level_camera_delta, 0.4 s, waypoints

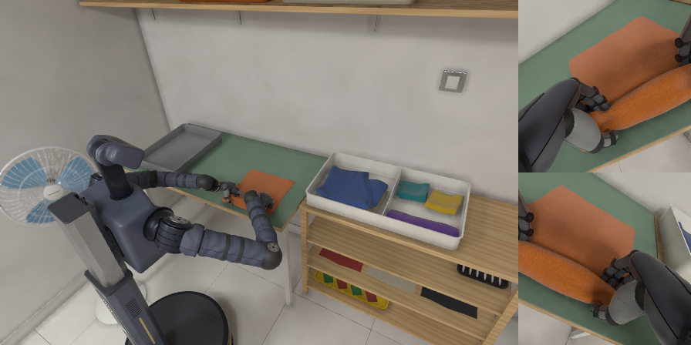R -96 1097 1166, -13 98 16, 53 -7 85, 33, tips 15 22 124, 21 71 125, 4 70 125, -13 70 121, -28 71 110. L -232 1098 1249, 19 98 -4, -53 7 -85, 33, tips 15 -22 125, 21 -70 126, 4 -70 125, -13 -70 122, -28 -73 109. Base. Camera 1880, -6 60 80, 100 9 0

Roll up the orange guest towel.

R497501496501500499467t502520496i500488498m500492497r500492500l500493500 L497501496500500500469t501481496i499513497m500508498r500508500l500510500 B500500500
